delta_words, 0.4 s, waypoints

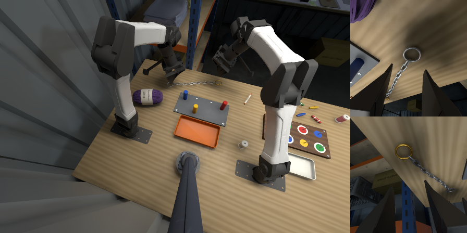R 246 534 545, -38 89 25, -50 3 -87, 55. L -32 568 529, 30 96 2, -25 6 97, 55. Camera 1426, 0 89 46, 100 0 0

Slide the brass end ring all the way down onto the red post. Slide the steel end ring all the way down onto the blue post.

R left 1 down 25 away 4 tipright 1 L right 1 down 8 away 2 tipaway 1 cw 1
